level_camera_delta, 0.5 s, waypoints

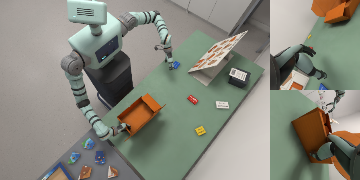R -104 1115 192, 42 89 -19, 69 -18 70, 3, tips 13 34 103, 17 50 104, 5 49 105. L 215 1013 669, 5 100 -5, -36 6 93, 68, tips 12 1 104, 18 -80 105, 3 -80 105. Base. Camera 1143, -4 91 41, 100 4 0

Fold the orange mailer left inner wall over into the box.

R459501447500517499497t503526486i500488495m499487494 L561503554502457505500t500500500i500499500m500500500 B500500500
